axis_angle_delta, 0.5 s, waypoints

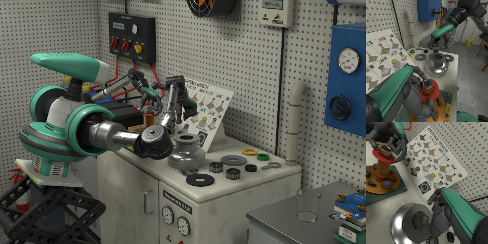R 499 -227 984, 0 -1 -100, 86 50 0, 17, tips 17 24 106, 17 70 107, 6 43 74, -10 40 66, -22 39 59. L 470 -4 977, -44 -40 -80, -64 77 -3, 35, tips 15 -14 112, 15 -84 118, 7 -45 64, -10 -43 57, -22 -42 52. Base. Camera -666 -1875 1595, 55 78 -29, 82 -58 0

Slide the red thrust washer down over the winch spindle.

right position: 0.0 0.0 0.0; thumb: 0.0 0.0 0.0; index: 0.0 0.0 0.0; middle: 0.0 0.0 0.0; ring: 0.0 0.0 0.0; little: 0.0 0.0 0.0
left position: 0.0 0.0 -6.0; rotation: 0.93 0.31 -0.20 0.1; gripper: 2.0; thumb: 0.0 -0.2 0.0; index: 0.0 0.6 -0.1; middle: 0.0 0.0 0.1; ring: 0.0 0.0 0.0; little: 0.0 0.0 0.0
base: 0.0 0.0 0.0
